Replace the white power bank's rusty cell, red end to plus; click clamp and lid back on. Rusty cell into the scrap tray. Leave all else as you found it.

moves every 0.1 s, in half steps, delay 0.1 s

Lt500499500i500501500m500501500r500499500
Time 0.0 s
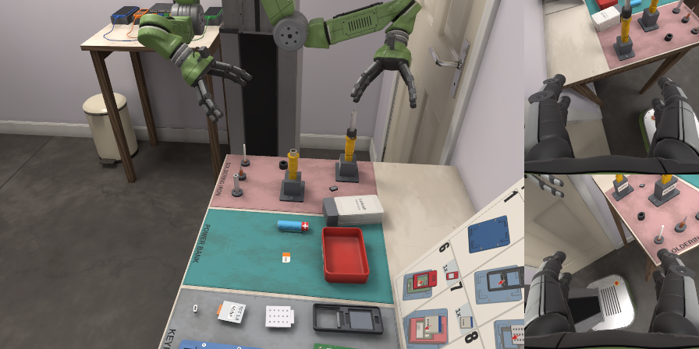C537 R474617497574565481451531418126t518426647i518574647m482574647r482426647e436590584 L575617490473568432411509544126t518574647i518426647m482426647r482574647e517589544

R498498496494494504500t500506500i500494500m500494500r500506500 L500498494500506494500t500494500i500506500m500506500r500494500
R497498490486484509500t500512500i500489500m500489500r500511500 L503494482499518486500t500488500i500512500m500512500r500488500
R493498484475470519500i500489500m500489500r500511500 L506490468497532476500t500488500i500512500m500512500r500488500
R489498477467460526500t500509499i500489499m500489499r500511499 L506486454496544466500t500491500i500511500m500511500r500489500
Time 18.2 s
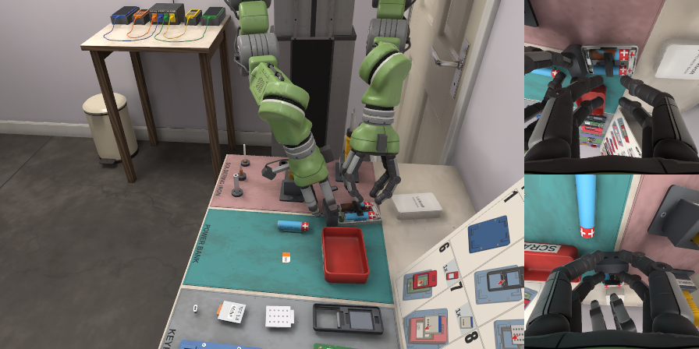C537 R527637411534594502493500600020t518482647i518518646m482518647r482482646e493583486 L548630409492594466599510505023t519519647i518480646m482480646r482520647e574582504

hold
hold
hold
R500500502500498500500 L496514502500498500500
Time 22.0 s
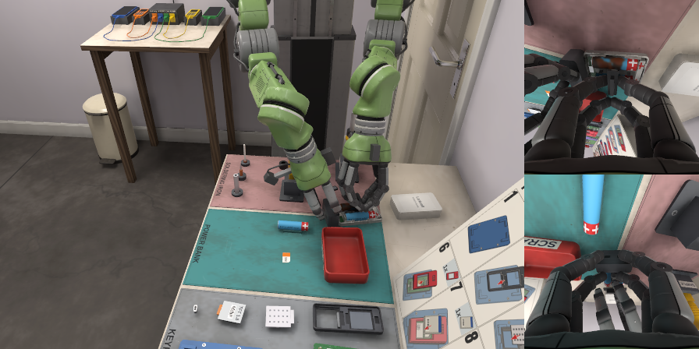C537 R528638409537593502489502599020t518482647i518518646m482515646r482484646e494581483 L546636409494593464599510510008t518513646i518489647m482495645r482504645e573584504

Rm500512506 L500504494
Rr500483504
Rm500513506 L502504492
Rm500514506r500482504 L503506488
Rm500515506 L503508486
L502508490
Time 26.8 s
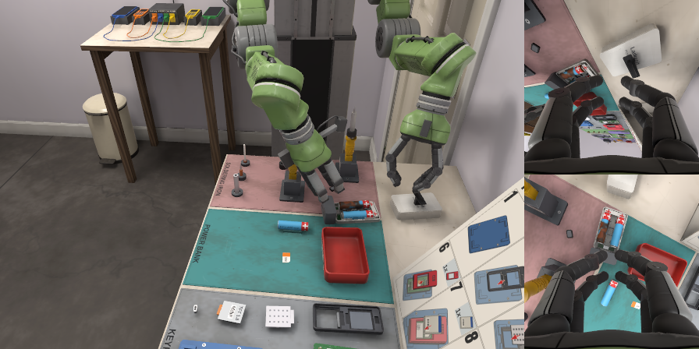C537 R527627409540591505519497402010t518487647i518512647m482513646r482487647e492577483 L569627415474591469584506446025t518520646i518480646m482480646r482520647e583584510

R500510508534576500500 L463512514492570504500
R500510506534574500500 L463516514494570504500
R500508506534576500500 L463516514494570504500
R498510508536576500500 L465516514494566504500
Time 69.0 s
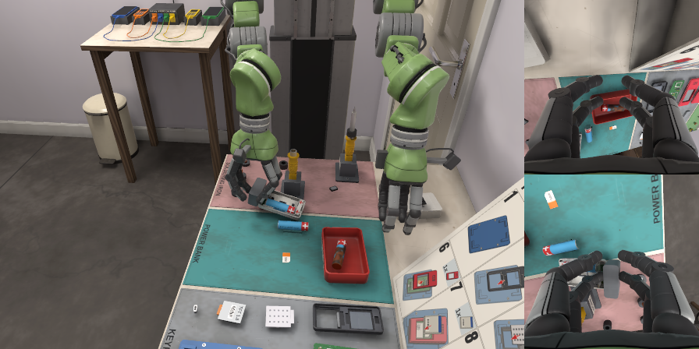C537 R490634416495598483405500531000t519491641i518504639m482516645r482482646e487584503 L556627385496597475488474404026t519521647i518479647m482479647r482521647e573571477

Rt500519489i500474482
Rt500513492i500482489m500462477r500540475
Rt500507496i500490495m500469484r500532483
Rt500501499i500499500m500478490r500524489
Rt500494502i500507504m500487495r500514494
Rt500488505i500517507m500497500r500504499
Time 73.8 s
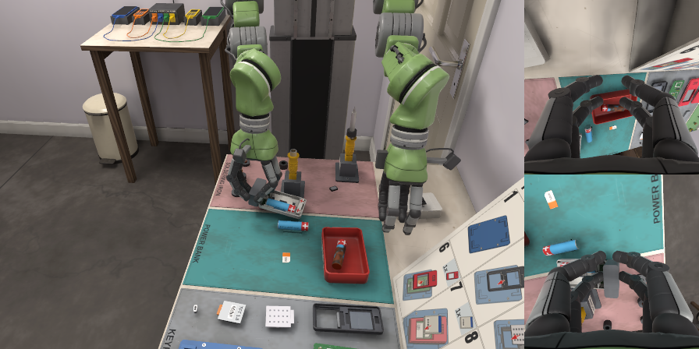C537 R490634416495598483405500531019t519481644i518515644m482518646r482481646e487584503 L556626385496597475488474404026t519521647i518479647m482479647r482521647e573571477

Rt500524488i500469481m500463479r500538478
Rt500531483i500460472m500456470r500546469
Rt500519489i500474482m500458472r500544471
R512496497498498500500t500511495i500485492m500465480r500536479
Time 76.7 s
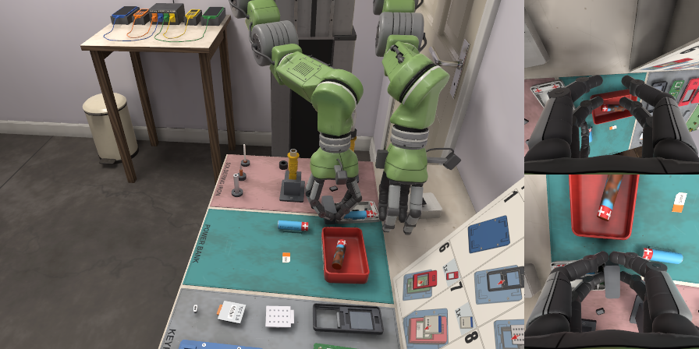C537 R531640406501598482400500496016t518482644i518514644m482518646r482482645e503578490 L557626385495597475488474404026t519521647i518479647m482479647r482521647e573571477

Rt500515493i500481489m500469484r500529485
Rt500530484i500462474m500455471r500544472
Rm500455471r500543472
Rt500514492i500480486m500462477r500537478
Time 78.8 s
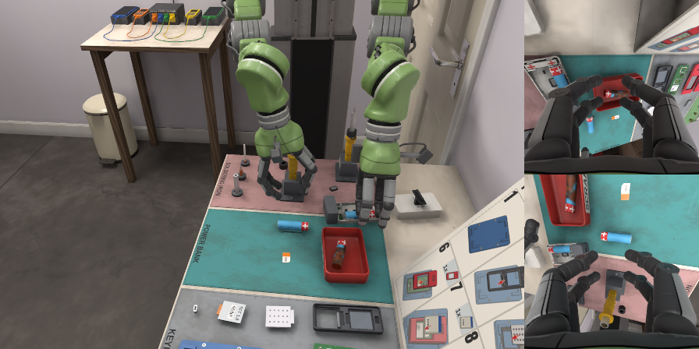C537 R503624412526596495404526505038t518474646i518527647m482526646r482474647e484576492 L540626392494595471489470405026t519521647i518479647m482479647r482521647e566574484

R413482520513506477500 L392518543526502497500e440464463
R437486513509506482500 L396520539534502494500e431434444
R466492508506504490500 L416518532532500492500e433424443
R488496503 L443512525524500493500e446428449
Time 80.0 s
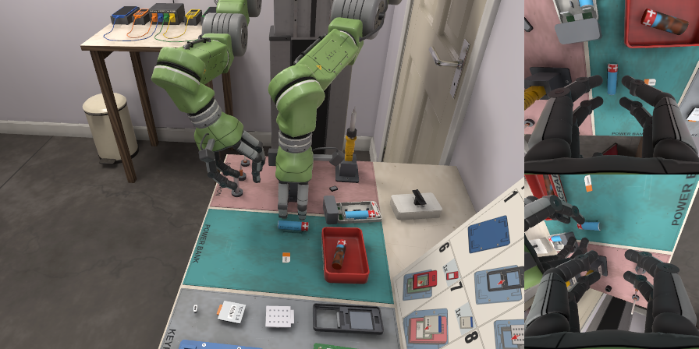C537 R486621415541591502409540513037t518474646i518527647m482526646r482474647e475572490 L510633403500600500488500401026t519521647i518479647m482479647r482521647e547556470

L502538500
L502536500
L502532502
L504522504e495476486
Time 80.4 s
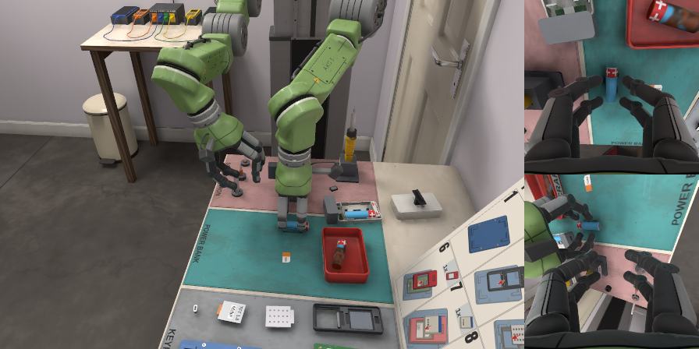C537 R486621416541591502409540513037t518474646i518527647m482526646r482474647e475572490 L510641403500600501488501401026t519521647i518479647m482479647r482521647e545553466

L504510506e498484494
hold
L504496506500502500500
hold
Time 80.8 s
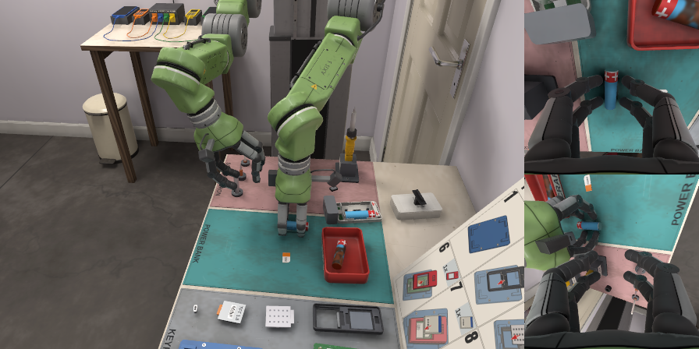C537 R486621416541591502409540513037t518474646i518527647m482526646r482474647e475572490 L510644403500600501488501401026t519521647i518479647m482479647r482521647e545551465

hold
hold
hold
Rt500505500i500494499m500496500r500506499 L504498506t500494500i500505500m500505500r500495500e504514506
Le507530512
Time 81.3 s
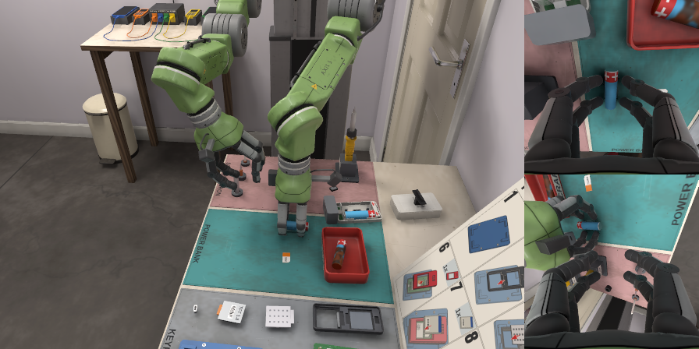C537 R486621416541591502409540513036t518474646i518526647m482526646r482474647e475572490 L510644403500600501487501401025t519521647i518480647m482480647r482520647e545552465

Ri500494500m500496500r500505500 L506498506t500494500i500505500m500505500r500495500
Rt500504500i500495500m500496500r500504500
Rt500504500m500496500r500503500 Lt500493497i500509497m500509497r500491497
Rt500501500i500499500m500499500r500501500 Lt500493497i500510496m500510496r500490496
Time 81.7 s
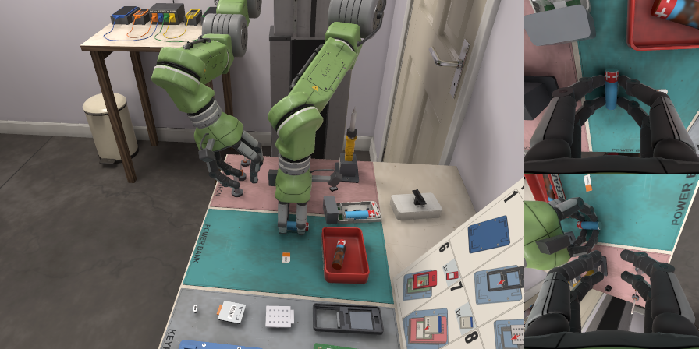C537 R486621416541591502409540513023t518480646i518519646m482521646r482480646e475573490 L510644403500600501487501401015t519515647i518484647m482484647r482516647e545555466

Rt500505498i500491497m500492497r500509497 Lt500491497i500512496m500512496r500488496
Rt500501500i500499500m500499500r500501500 L504494506t500491497i500513496m500512496r500488496
Rt500506498i500491497m500492497r500508497 L502476504t500490496i500514495m500513495r500487495
Rt500513496i500483493m500483494r500517493 L504456504t500489496i500515494m500514494r500486494
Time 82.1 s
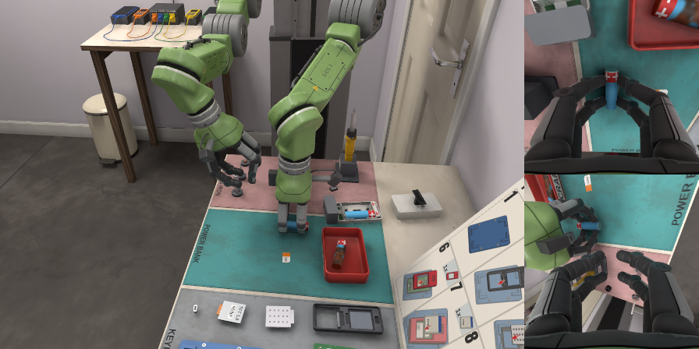C537 R486621416541591502409540513016t518484646i518515645m482517645r482485645e475573490 L510642403500600501487501401013t519514647i518485647m482486646r482514646e546556467

Rt500498501i500503501m500501501r500497501 L514440509500498500500t500488495i500516493m500515493r500484493e519536525
Rm500506503r500493503 L531440516500494498500i500517492m500517493r500483493e525546527
L559460527500490496500t500487494i500519491m500518492r500482492e536556532
R506498502500498502500 L582484538500486494500t500486494i500520491m500519492r500481492
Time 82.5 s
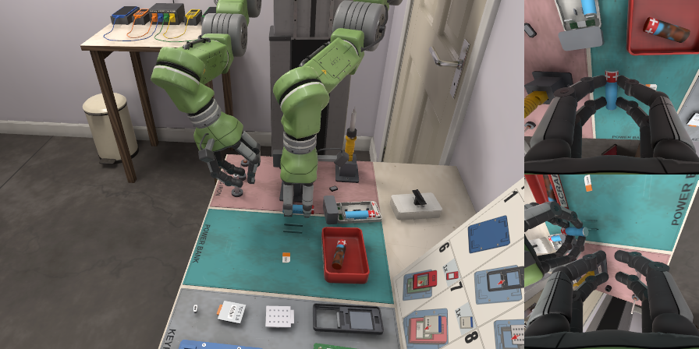C537 R486621416541591502409540513017t518483646i518516646m482516646r482484646e475572490 L516631405501600500491500400012t519514647i518486646m482486646r482514646e551567474

R526498499504496502500 L596498541500482492500t500485493i500521491m500520491r500480491
R550500497508492502500 L598500541500482492500t500484493i500522490m500521490r500479490
R578498494512486505500 L596502539502482492500t500483492i500523489m500522490r500477489
R595498491516482505500 L590508537502484492500i500524488m500523489r500476489
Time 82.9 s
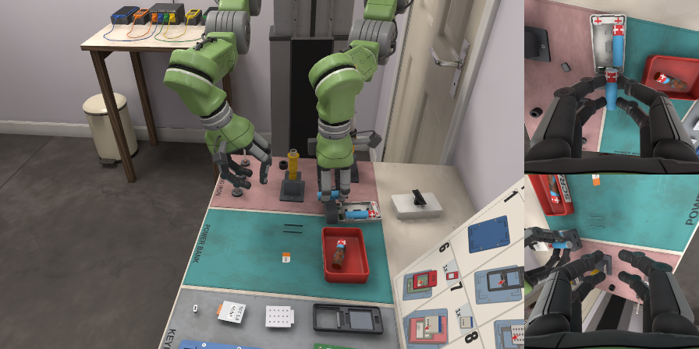C537 R495621415539592510408538509020t518482647i518518646m482518646r482482646e479569486 L536631414506600500504500400012t519513646i518486646m482486646r482514646e562578485

R582498492514484505500e538470454 L567520525502488490500t500482491i500526487m500525488r500475488
R558498495508488502500e528484467 L541528514502494490500t500481491i500527486m500526487r500474487e511510511
R530498500504494500500 L520520507500498492500e502502500
R510496501 L506508504e500498496
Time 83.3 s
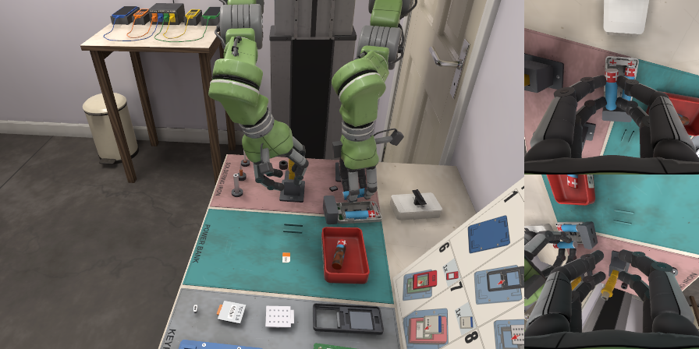C537 R509621414535591520406535503020t518482647i518518646m482518646r482482646e485564479 L547636417512599502509500400011t519513646i518486646m482486646r482513646e566582489

R502498504500500500500 L500504504500500498500
hold
L502498502
hold
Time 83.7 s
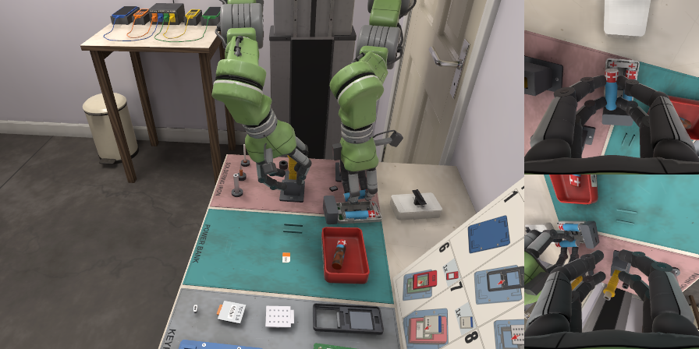C537 R509621414535591521406535503020t518482647i518518646m482518646r482482646e486564479 L547636418513599502509500400011t519513646i518486646m482486646r482513646e566582489

hold
hold
hold
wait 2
R500496504
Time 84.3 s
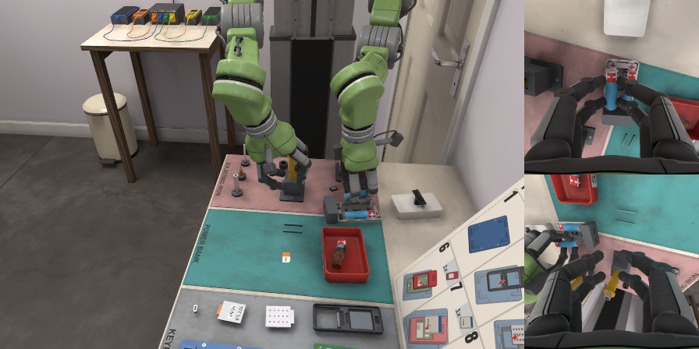C537 R509621414535591520406535503020t518482647i518518646m482518646r482482646e486564479 L547636417513599502509500400011t519513646i518486646m482486646r482513646e566582489

hold
hold
hold
L500508502500508500500
L500518504498514500500
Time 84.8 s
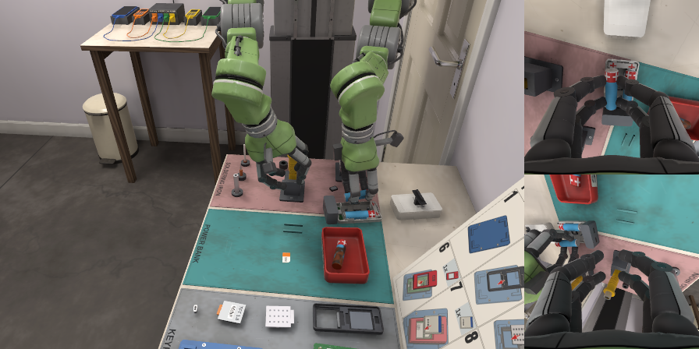C537 R509621414535591521406535503020t518482647i518518646m482518646r482482646e486564479 L547637417513599502507501400011t519513646i518486646m482486646r482513646e566582489

L500520504498512500500
L500518504
L498510502
L496504502
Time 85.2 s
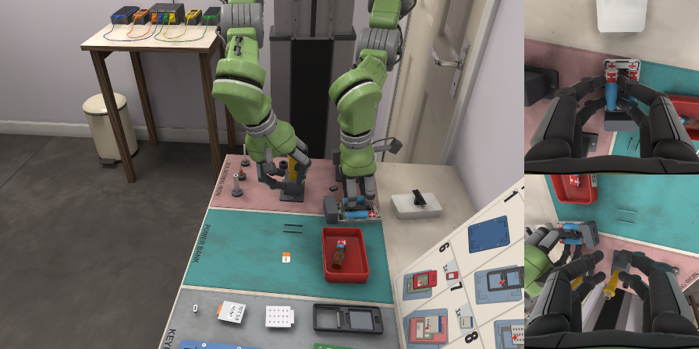C537 R509621414535591520406535503020t518482647i518518646m482518646r482482646e486564479 L547641418513599500502500400011t519513646i518486646m482486646r482513646e566584490

L494498502
Li500528485m500527486r500474486
L498500502500500504500
L500502502499500510500
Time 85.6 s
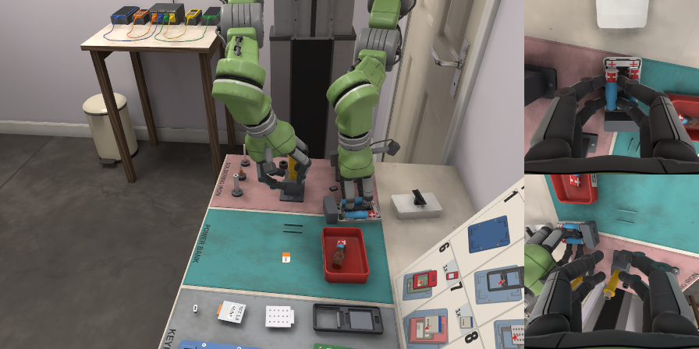C537 R509621414535591520406535503020t518482647i518518646m482518646r482482646e486564479 L546641418513599500502500400011t519513646i518486646m482486646r482513646e566584490

L504502502499500512500
L506502502499500512500
L504504502499500512500t500480490r500473486
L502504502499500510500
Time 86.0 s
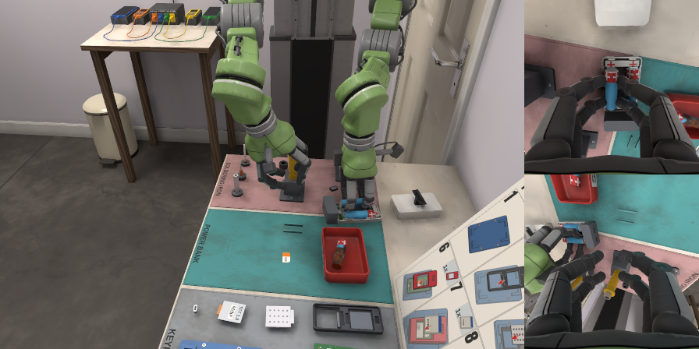C537 R509621414535591520406535503020t518482647i518518646m482518646r482482646e486564479 L546642417504600500502500400011t519513646i518486646m482486646r482513646e568585491

L502504502500500506500
L502502502500500504500i500530484m500528485r500472485
hold
hold
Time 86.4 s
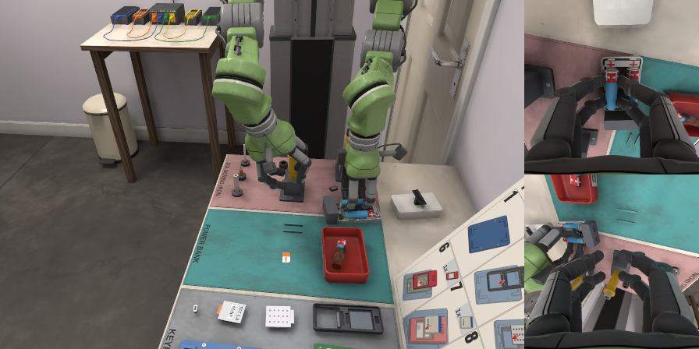C537 R509621414535591520406535503020t518482647i518518646m482518646r482482646e486564479 L546642417501600499502499400011t519513646i518486646m482486646r482513646e569585491

hold
Lt500489495i500516493m500515493r500485493
L500500504t500499500i500501500m500501500r500499500
Lt500501500i500499500m500499500r500501500
L500496502t500501500i500499500m500498500r500501500
L502488502t500502500i500498500m500498500r500502500
L502476502t500502500i500498500m500498500r500502500
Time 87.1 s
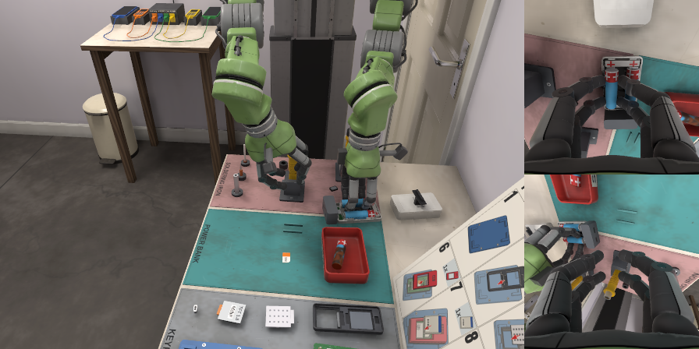C537 R509621414535591521406535503020t518482647i518518646m482518646r482482646e486564479 L546641417500600499502499400016t519515647i518484646m482484646r482515646e569585492

L500472502i500498500
L500476504t500502500m500498500r500502500
L500484504t500502500i500499500r500502500
L500492502i500499500
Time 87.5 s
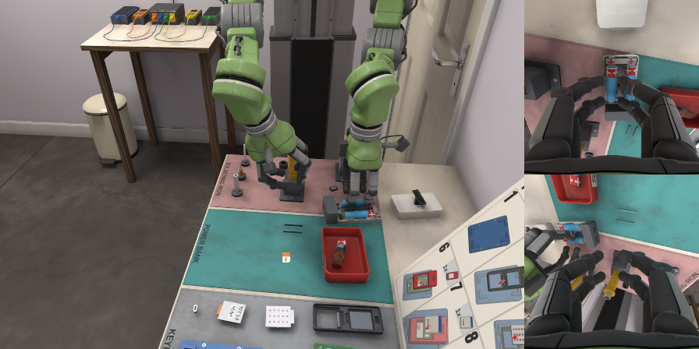C537 R509621414535591520406535503020t518482647i518518646m482518646r482482646e486564479 L546636418500600499502499400020t519518647i518482646m482482646r482518647e569584491

Lm500499500
hold
hold
Lt500495500i500505500m500505500r500495500
L502500502500498500500
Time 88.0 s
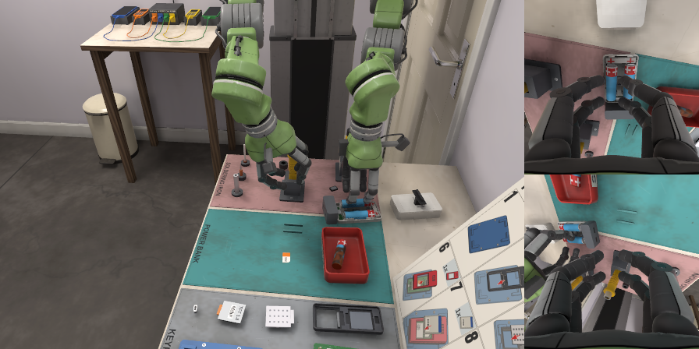C537 R509621414535591520406535503020t518482647i518518646m482518646r482482646e486564479 L546636418500600499502499400020t519518647i518482646m482482646r482518647e569584491

L502502502500496500500t500495500r500495500
L502504502500496500500t500495500i500505500m500505500r500495500
L500504502502496500500t500495500i500505500m500505500r500495500
L500504502502496500500t500495500m500505500r500495500
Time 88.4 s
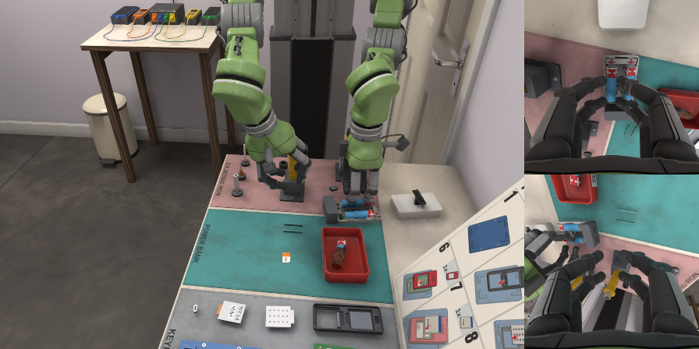C537 R509621414535591520406535503020t518482647i518518646m482518646r482482646e486564479 L546637418500600500505500400007t519511647i518488647m482488647r482512647e569584491

L502506502t500495500i500505500m500505500r500495500
L502510502t500495500i500505500m500505500r500495500
L500512504t500496500i500505500m500505500r500495500
L500512504t500496499i500506498m500506498r500494498
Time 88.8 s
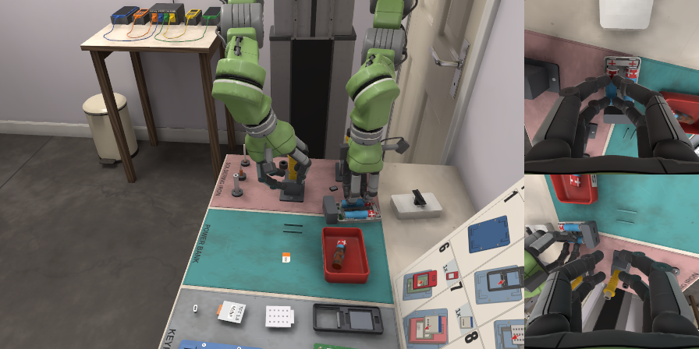C537 R509621414535591520406535503020t518482647i518518646m482518646r482482646e486564479 L546639417500600500506500400000t519506647i518492647m482492647r482507647e569584491

L500518504t500494497i500509496m500509496r500492496
L500522502
L500524502
L500526504
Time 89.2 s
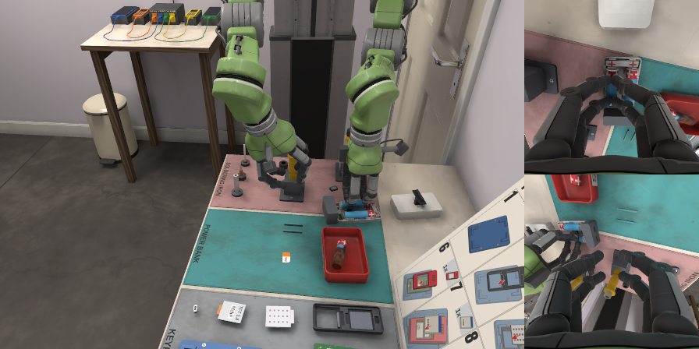C537 R509620414535591520406535503020t518482647i518518646m482518646r482482646e486564479 L546640417500600500506500400000t519505646i518491647m482492647r482506646e569584491

hold
hold
hold
L500520506t499498499i500508497m500508497r500494498
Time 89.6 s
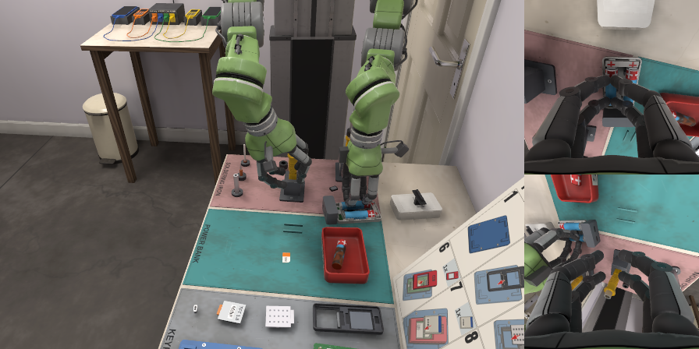C537 R509620414535591520406535503020t518482647i518518646m482518646r482482646e486564478 L546640417500600500506500400000t519504646i518491647m482491647r482506646e569584490

L500514506t499505500i500501498m500500499r500502500
L500508506t500513501i500493499m500492500r500511501
L502496506500498500500t500515501i500489500m500489500r500513501
L504474504498494500500t500512501i500488501m500488501r500514502
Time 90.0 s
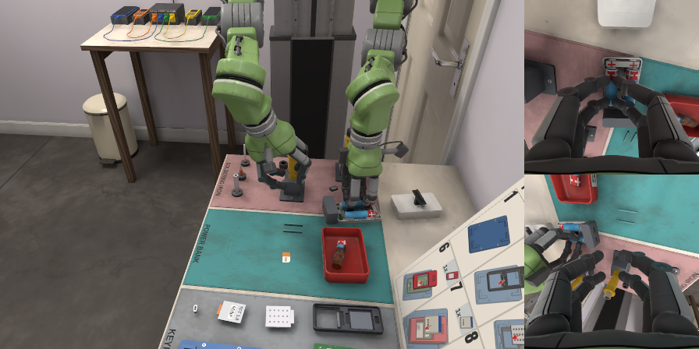C537 R509621414535591521406535503020t518482647i518518646m482518646r482482646e486564478 L546641418500600500506500400013t519515647i518486646m482486646r482513646e569585491

L510452501496488504500t500505500i500493500m500494500r500507500
R502496506 L526456501496468508500i500498500
L540466500493448512500
L546474496491440516500
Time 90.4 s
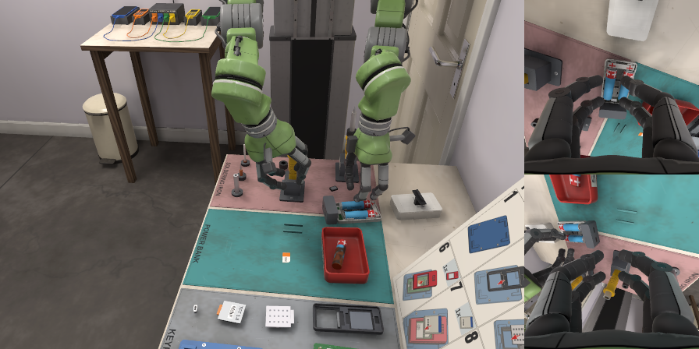C537 R509621414535591520406535503020t518482647i518518646m482518646r482482646e486564479 L552632417494600494534497406024t518520647i518480647m482480646r482520646e573584494

L548478494489436515500
L548480494489434515500
L546480494489436515500
L546484496489436511500
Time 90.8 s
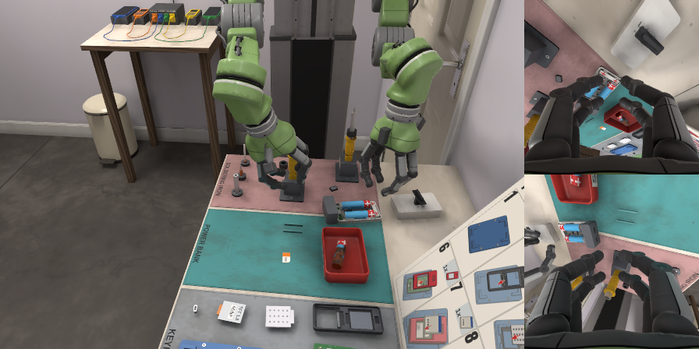C537 R509621414535591521406535503020t518482647i518518646m482518646r482482646e486564479 L561628415488598483570496429024t518520647i518480647m482480646r482520646e578586500

L546490496490434507500
L546496496490434507500
L546496494492434506500
L544498496492436506500
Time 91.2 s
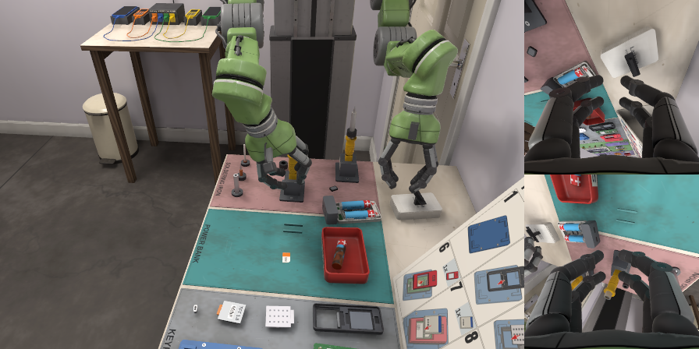C537 R509621414535591520406535503020t518482647i518518646m482518646r482482646e486564479 L571626414494596472596498471024t518520647i518480647m482480646r482520646e581588506

L542498496492440506500
L532500498494452504500
L520498497496468502500
L510498501496484500500
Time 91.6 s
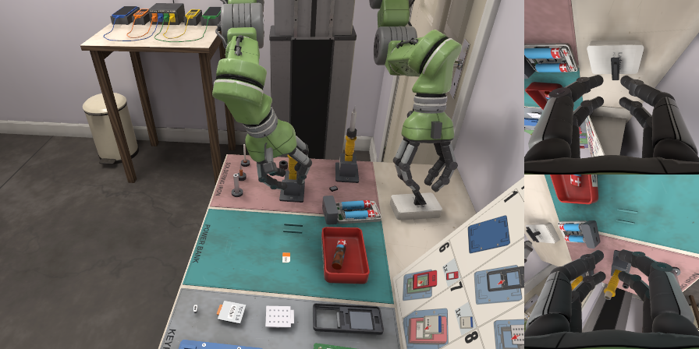C537 R509621414535591520406535503020t518482647i518518646m482518646r482482646e486564479 L578626412502594467600500507024t518520647i518480647m482480646r482520646e581588508

L506498502498494500500
L502500502500498500500
hold
hold
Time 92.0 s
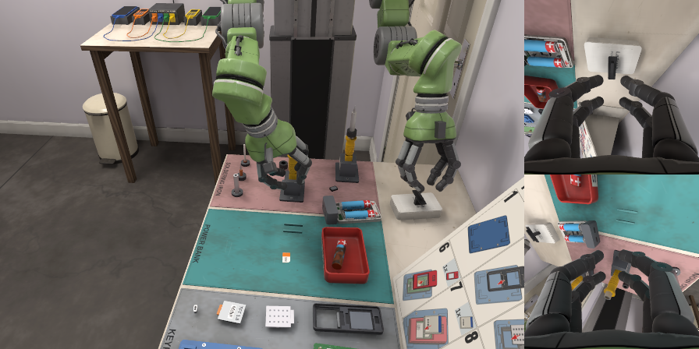C537 R509621414535591520406535503020t518482647i518518646m482518646r482482646e486564479 L579626412503594466600500510024t518520647i518480647m482480646r482520646e581588508

hold
hold
hold
L498498502
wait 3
L500514498
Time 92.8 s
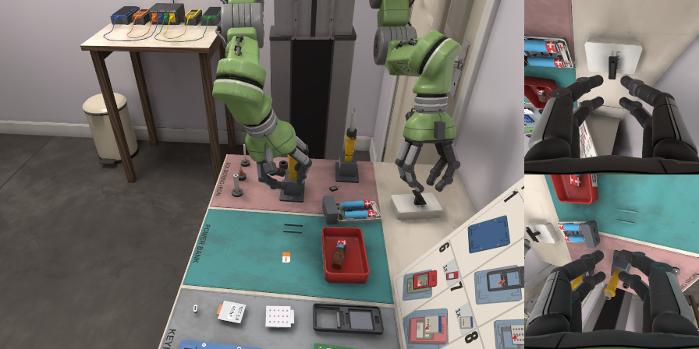C537 R509621414535591520406535503020t518482647i518518646m482518646r482482646e486564479 L579626412503594466600500510024t518520647i518480647m482480646r482520646e581588508

L500530494498502498500
L500536494
L500534498
L500526500
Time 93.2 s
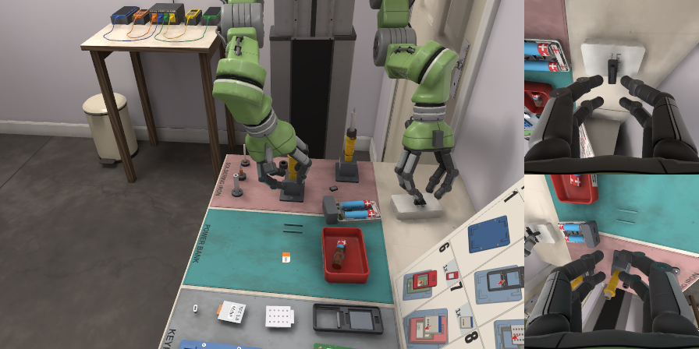C537 R509621414535591520406535503020t518482647i518518646m482518646r482482646e486564479 L579632411503594466600499509024t518520647i518480647m482480646r482520646e581590508

L500520502
L500512502
L500504504
hold
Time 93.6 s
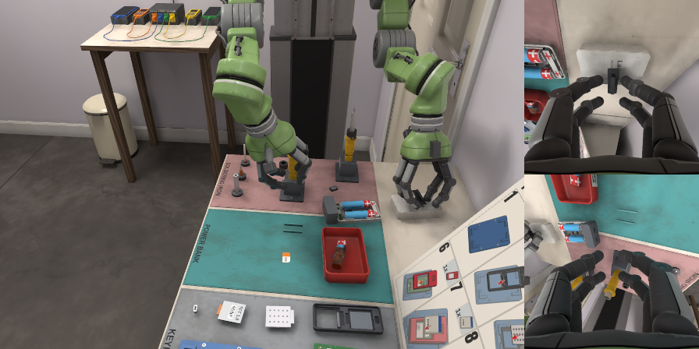C537 R509621414535591520406535503020t518482647i518518646m482518646r482482646e486564479 L579637411504594466600499509024t518520647i518480647m482480646r482520646e581591509

hold
Lt500497500i500503500m500502500r500498500
L500500500t500495500i500505500m500504500r500496500
Lt500495500i500505500m500504500
Lt500495500i500505500m500504500r500496500
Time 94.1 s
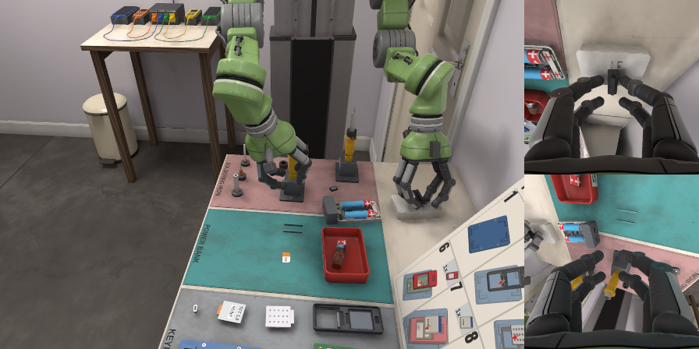C537 R509621414535591520406535503020t518482647i518518646m482518646r482482646e486564479 L579637411504594466600499509017t518517647i518483647m482482646r482518646e581591509

Lt500495500i500505500m500504500r500496500
Lt500495500i500505500m500504500r500496500
Lt500500499i500501500m500504501r500496501
Lt500501499i500500499m500505500r500496500
